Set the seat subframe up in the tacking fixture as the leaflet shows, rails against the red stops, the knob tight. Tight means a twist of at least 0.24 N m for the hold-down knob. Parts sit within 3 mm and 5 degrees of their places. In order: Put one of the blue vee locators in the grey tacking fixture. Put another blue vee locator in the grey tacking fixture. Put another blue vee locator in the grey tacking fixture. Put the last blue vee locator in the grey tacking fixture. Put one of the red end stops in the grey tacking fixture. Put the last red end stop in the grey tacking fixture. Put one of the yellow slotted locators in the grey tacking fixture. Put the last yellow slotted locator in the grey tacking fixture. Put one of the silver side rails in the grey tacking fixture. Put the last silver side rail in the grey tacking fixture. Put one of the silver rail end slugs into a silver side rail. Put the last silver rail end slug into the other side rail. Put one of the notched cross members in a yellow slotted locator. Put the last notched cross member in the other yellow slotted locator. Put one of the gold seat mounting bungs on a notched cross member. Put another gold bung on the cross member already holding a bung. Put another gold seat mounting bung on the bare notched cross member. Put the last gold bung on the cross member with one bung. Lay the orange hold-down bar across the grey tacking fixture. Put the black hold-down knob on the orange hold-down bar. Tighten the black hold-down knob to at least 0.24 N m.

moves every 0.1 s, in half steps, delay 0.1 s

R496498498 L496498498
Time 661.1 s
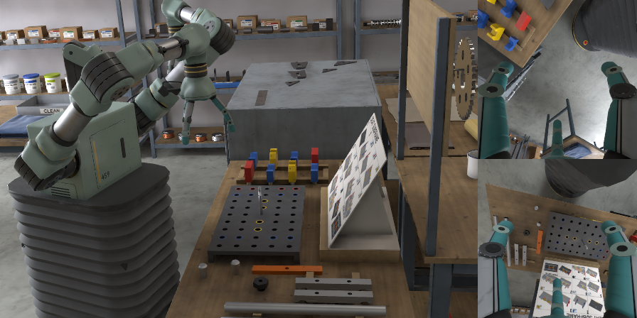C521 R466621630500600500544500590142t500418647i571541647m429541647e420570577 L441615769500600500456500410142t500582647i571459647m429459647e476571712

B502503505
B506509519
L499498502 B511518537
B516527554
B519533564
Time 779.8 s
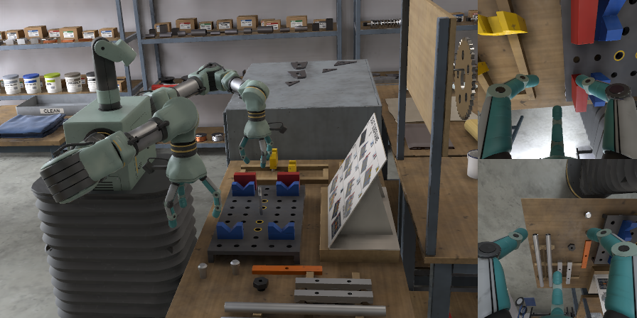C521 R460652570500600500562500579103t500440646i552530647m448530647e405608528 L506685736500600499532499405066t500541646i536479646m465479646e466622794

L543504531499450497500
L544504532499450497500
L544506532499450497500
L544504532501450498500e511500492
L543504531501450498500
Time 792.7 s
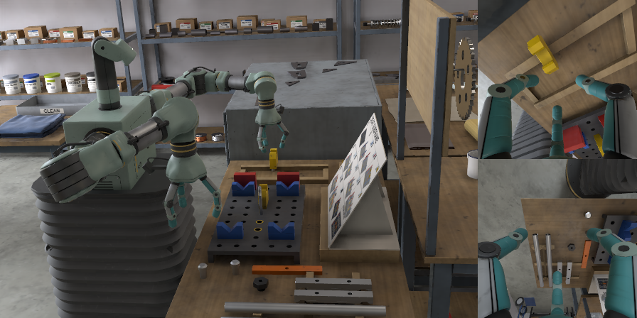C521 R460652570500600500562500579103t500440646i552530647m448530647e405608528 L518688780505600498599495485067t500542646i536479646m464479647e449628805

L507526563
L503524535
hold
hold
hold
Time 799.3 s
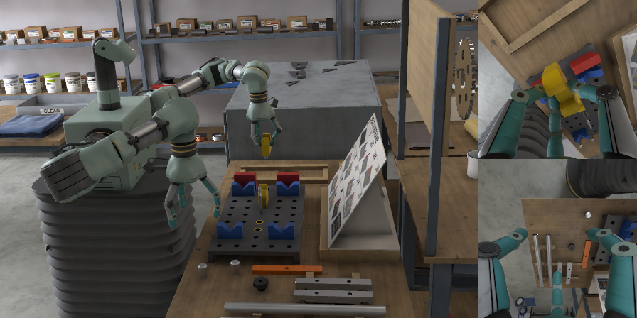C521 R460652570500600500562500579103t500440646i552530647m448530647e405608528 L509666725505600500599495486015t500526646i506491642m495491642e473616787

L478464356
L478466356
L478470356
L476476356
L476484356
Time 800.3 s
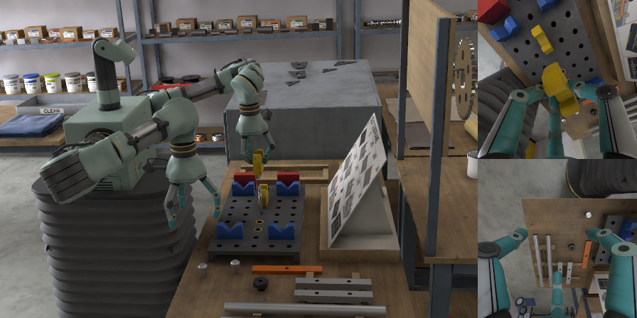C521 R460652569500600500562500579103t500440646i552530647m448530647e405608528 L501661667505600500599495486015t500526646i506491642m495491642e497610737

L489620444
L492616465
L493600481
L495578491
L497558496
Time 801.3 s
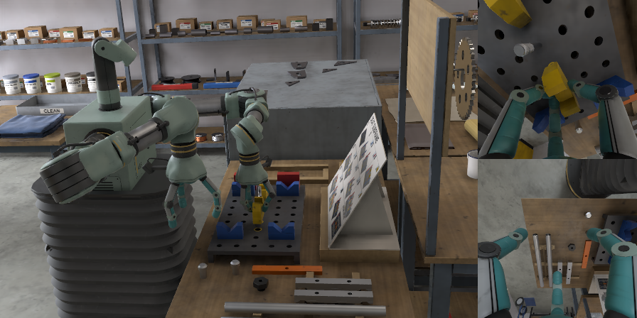C521 R460652570500600500562500579103t500440646i552530647m448530647e405608528 L499692654505600500599495485015t500526646i506491642m495491642e501631724

hold
hold
L498496504
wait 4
L498496504
hold
hold
L498498504498498499500
L496502503499496497500
L496508503499494497500
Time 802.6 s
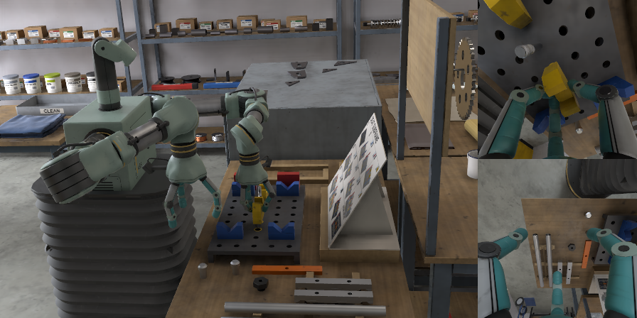C521 R460652570500600500562500579103t500440646i552530647m448530647e405608528 L499693654505600500599495485015t500526646i506491642m495491642e501631725

L497510501
L497512501
L497510501
L497510501
L498510504
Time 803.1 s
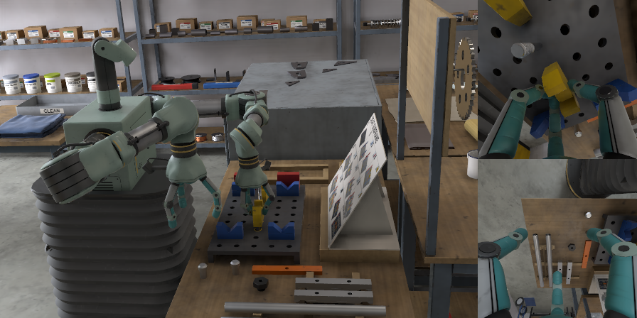C521 R460652570500600500562500579103t500440646i552530647m448530647e405608528 L498695654506600499599494488015t500526646i506491642m495491642e501633724

L498512504
L500514504
L501510503
L498506504
L498504504
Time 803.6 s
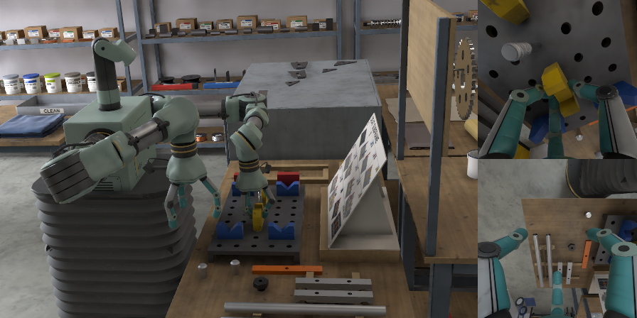C521 R460652570500600500562500579103t500440646i552530647m448530647e405608528 L498698654506600499599494488015t500526646i506491642m496491642e501635724

hold
hold
hold
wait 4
R504490500500498500500t500510500i494497500m506497500 Lt500483493i488511491m514512490
R514488493500496500500t500515500i490494500m510494500 Lt500497499i498502499m503502499
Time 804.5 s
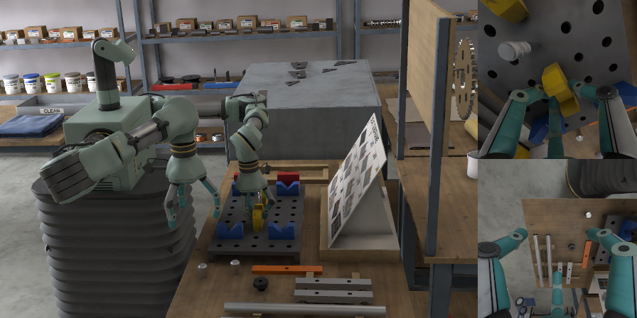C521 R460652569500600500562500579103t500441646i552530647m448530647e405608528 L498698654506600499599494487015t500526646i506491642m495491642e501635724

R538506481500490500500i490494500m510494500 L500498504t500501500i501499500m499499500
R562532468500486500500t500505500i490494500m510494500 Lt500502500i502499500m498499500
R582558457500480500500t500503500i490494500m510494500 Lt500503500i503499500m497499500
R593570449498478499500t500504500i496497500m504497500 L499494502t500506500i508497501m492497501
R597576446498476499500t500504500i496498500m504498500 L497480501t500514500i524490503m475490502
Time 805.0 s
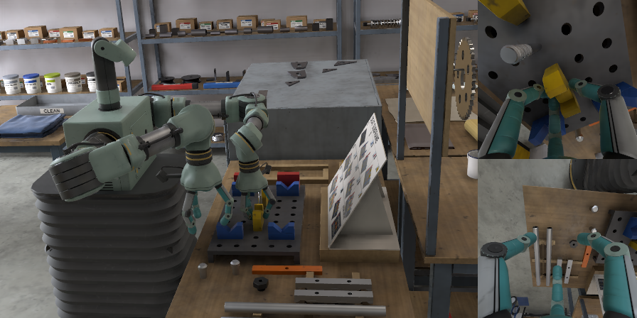C521 R470657564499600501555500584070t500455647i537521647m463521647e409607529 L499698654506600499599494488023t500530646i509489642m492489643e501635725

R597578445499476497500t500505500 L496460503498498499500t500521500i533486503m462483501
R598578447499476497500t500506499i491495498m509495498 L495426511498492499500t500525500i531486502m466485501
R598576447499476497500t500502500i499499500m501499500 L495400520498484499500t500521500i523489501m477489501
R598576447499474497500 L492394536500472500500t500511500m489495501
R598576447499474497500 L489404550499462502500t500501500
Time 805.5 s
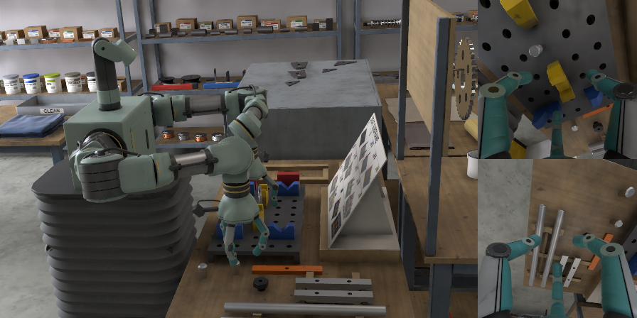C521 R488672554499600501542500591057t500462646i531518646m469518646e422611531 L498689655507600499599493491094t500558647i545473646m453472646e501629726

R599576445499476497500 L489428561499454502500t500498500i503499500
R598576447499476497500 L488448563499450502500m499500500
R597572449499476497500 L487462565499448502500
R591570453499478497500 L488466563499448502500
R577562459499480497500 L490466564499448502500
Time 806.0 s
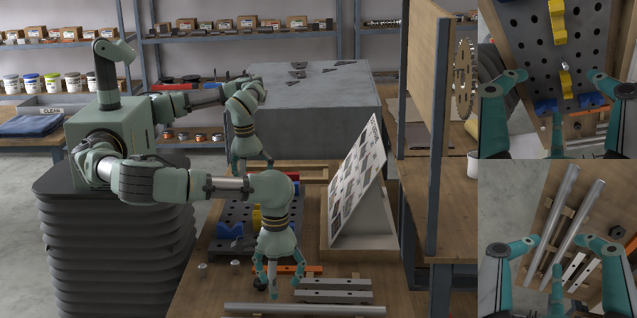C521 R510689541499600501524500597062t500461646i534519647m466519647e439617537 L496674667506600500597494525103t500560647i551470646m449470647e499621736

R559554469499486497500 L487468565499448502500
R538542481499490497500 L487468565499448502500
R520530492 L487468565499448502500
R505516498 L487468565499448502500
L487468565499450502500
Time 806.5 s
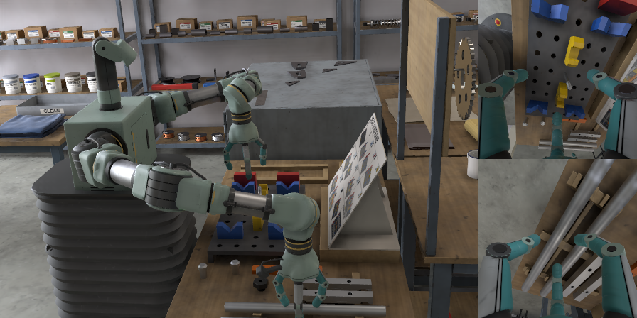C521 R521699536500600501515499599062t500461646i534519647m466519647e452625545 L494668680505600501581496558103t500560647i552470646m449470647e497620747

L487468565499450502500
L490468564499450502500
L490468564497448501500
L490468564499448502500e477504553
L487468565499448502500e475504552
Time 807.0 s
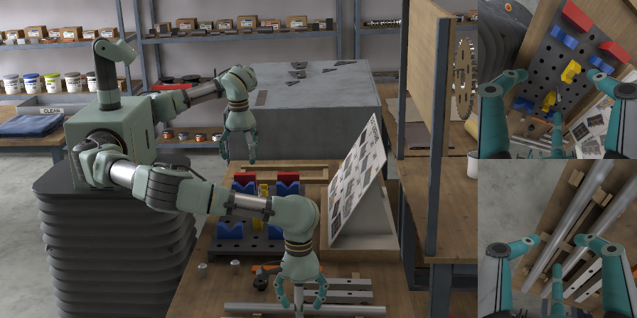C521 R521700536500600500515500599062t500461646i534519647m466519647e452626545 L492662693503600501556498583103t500560647i552470646m449470647e492619759

L487468565499448502500e472500553
L488468563499448502500
L488468563499448502500
L488468563499448502500
L487468565499450502500
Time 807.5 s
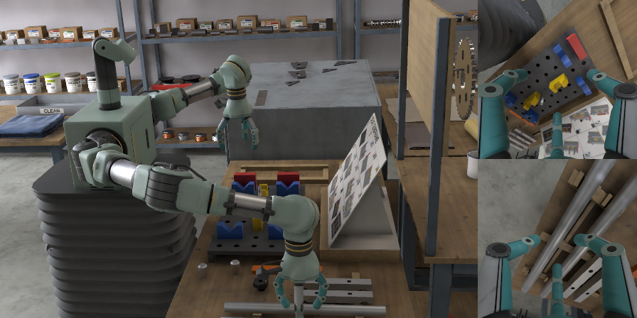C521 R521700536500600500515500599062t500461646i534519647m466519647e452625545 L490657704502600501526499597103t500560647i552470646m449470647e486618770

L488468563497450501500
L487470560499452502500
L490476553499456502500
L492482545499464502500
L494498531500476500500
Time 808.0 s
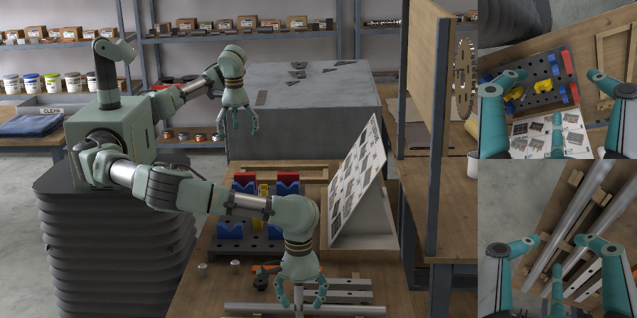C521 R521700536500600500515500599062t500461646i534519647m466519647e452625545 L488651716501600500491500600103t500560647i552470646m449470647e479617781

L496510518500486500500
hold
L496508503
hold
R497498501
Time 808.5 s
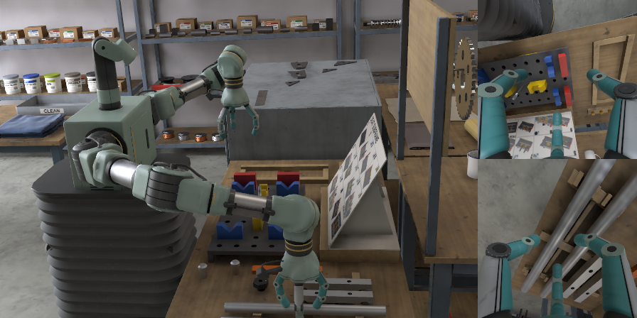C521 R521700536500600500515500599062t500461646i534519647m466519647e452625545 L488652720500600500480500598103t500560647i552470646m449470647e476619784

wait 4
L498498499
hold
hold
R501508507
R504520511498498499500
R504538511
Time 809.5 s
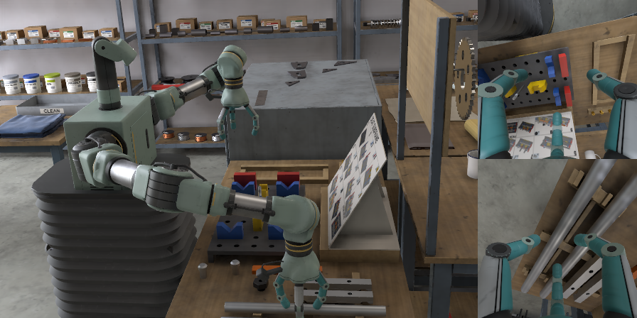C521 R521701536500600500515500599062t500461646i534519647m466519647e452626545 L488652720500600500480500598103t500560647i552470646m449470647e476619784

R501546507
R498544499
R497534496
hold
hold
